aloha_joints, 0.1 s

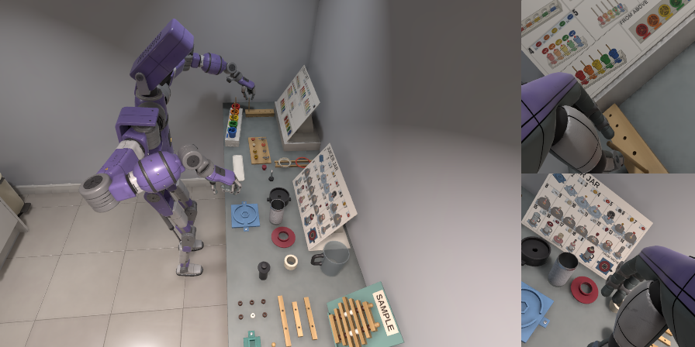R joints 91 111 -70 133 -93 66 -154, 292 -390 1192, 0 1 -100, 100 0 0, 56, tips 15 11 124, 24 82 125, 6 82 126, -10 40 66. L joints 74 78 -89 65 126 -33 -45, 458 551 993, 9 -2 -100, -98 18 -9, 8, tips 15 -30 124, 16 -63 126, 7 -43 74, -10 -41 66. Torso joints 542. Base. Camera 310 -1147 2070, 10 69 -72, 99 -10 4
[1.285, 1.365, -1.548, 1.130, 2.196, -0.583, -0.791, 0.08, 0.015, -0.030, 0.124, 0.016, -0.063, 0.126, 0.007, -0.043, 0.074, -0.010, -0.041, 0.066, 1.596, 1.937, -1.219, 2.326, -1.626, 1.150, -2.691, 0.58, 0.015, 0.011, 0.124, 0.024, 0.082, 0.125, 0.006, 0.082, 0.126, -0.010, 0.040, 0.066, 0.542, 0.000, 0.000, 0.000]

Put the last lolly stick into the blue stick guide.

[1.269, 1.361, -1.545, 1.124, 2.210, -0.572, -0.806, 0.08, 0.015, -0.030, 0.124, 0.015, -0.063, 0.126, 0.007, -0.043, 0.073, -0.010, -0.040, 0.065, 1.596, 1.938, -1.219, 2.327, -1.625, 1.150, -2.692, 0.58, 0.015, 0.011, 0.124, 0.024, 0.082, 0.125, 0.006, 0.082, 0.126, -0.010, 0.040, 0.065, 0.542, 0.000, 0.000, 0.000]
